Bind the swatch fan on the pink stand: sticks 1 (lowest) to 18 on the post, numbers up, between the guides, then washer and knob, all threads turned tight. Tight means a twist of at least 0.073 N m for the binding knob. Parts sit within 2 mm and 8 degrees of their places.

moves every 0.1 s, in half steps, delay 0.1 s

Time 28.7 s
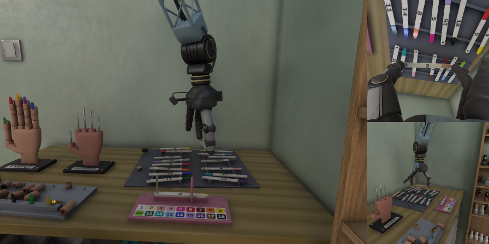C512 R512548421509600502504497600121t500428679i530624657m500572680r470624657e451395359

R466492410498606502500
R468494408496606502500
R468496408496608502500
R464498406496608500500
R466498402498606500500
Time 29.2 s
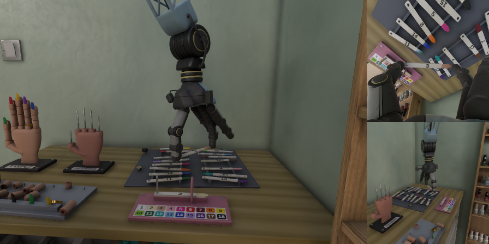C512 R504546399507600494580498561121t500428679i530624657m500572680r470624657e440388361

R466502404498598500500
R468506408498586502500
R472508424498556502500
R478510440498528502500
R486512462
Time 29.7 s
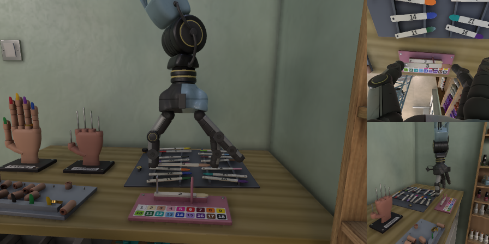C512 R496547376501600492600498493121t500428679i530624657m500572680r470624657e433383359

R494512480
R496508492
R498504496
hold
hold
hold
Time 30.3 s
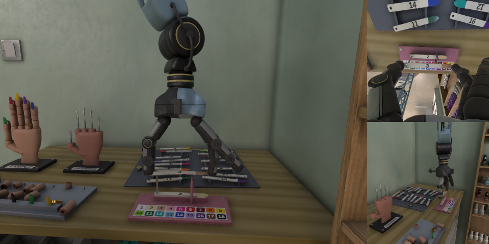C512 R494549372500600491600499491121t500428679i530624657m500572680r470624657e434383358

R502502498
R502504496
R502506498
R500506500
R500506500
R500508498
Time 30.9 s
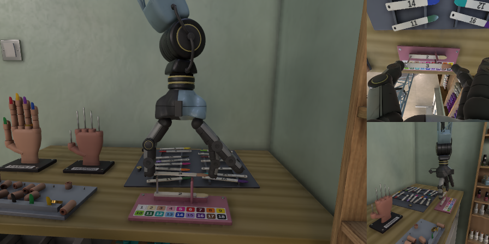C512 R495550372500600491600499491121t500428679i530624657m500572680r470624657e434384359

R500510500
R500514500
R500520500
R500526500
R498528500
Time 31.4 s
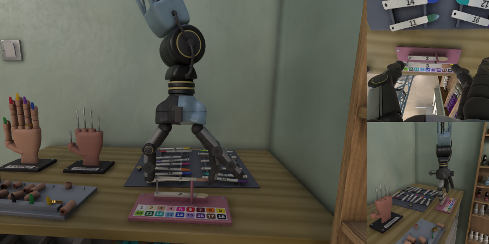C512 R495554371500600491600499491121t500428679i530624657m500572680r470624657e436386360

R498530500
R500530500
R500528500
R500520500
R500510500
